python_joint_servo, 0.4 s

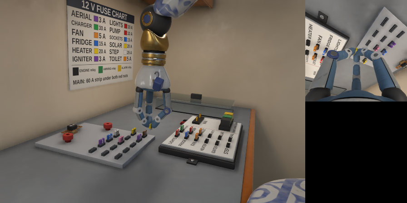R joints 9 22 11 107 -6 51 -12, 499 0 77, 1 -1 -100, 96 29 1, 0, tips 0 -10 145, 5 5 144, -5 5 144. Torso joints 504. Base. Camera 144 435 254, 61 -76 -21, -77 -63 5
arm.servo_j([0.149, 0.391, 0.185, 1.861, -0.098, 0.886, -0.214])
arm.gripper.move(0.000)
arm.move_thumb(0.000, -0.010, 0.145)
arm.move_index(0.005, 0.005, 0.144)
arm.move_middle(-0.005, 0.005, 0.144)
torso.move(0.504)
base.move(0.000, 0.000, 0.000)

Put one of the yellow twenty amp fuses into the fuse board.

arm.servo_j([0.333, 0.203, 0.136, 2.098, -0.042, 0.834, -0.442])
arm.gripper.move(0.042)
arm.move_thumb(0.000, 0.020, 0.122)
arm.move_index(-0.029, -0.016, 0.107)
arm.move_middle(0.028, -0.016, 0.108)
